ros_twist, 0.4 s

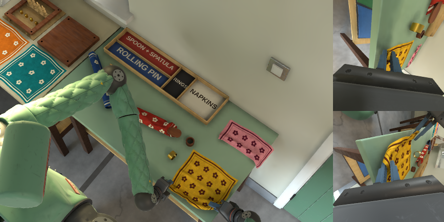R 525 -405 26, 0 77 -64, -9 64 77, 11. L 481 -200 22, 71 0 -70, 70 0 71, 11. Base. Camera 16 -562 1809, 36 30 -88, 64 -77 0

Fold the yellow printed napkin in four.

right_twist: {linear: {x: -0.001, y: -0.006, z: 0.008}, angular: {x: 0.01, y: 0.00, z: 0.00}}
right_gripper: {position: 0.024}
left_twist: {linear: {x: -0.006, y: 0.000, z: 0.009}, angular: {x: 0.00, y: 0.00, z: 0.00}}
left_gripper: {position: 0.018}
cmd_vel: {linear: {x: 0.000, y: 0.000}, angular: {z: 0.000}}
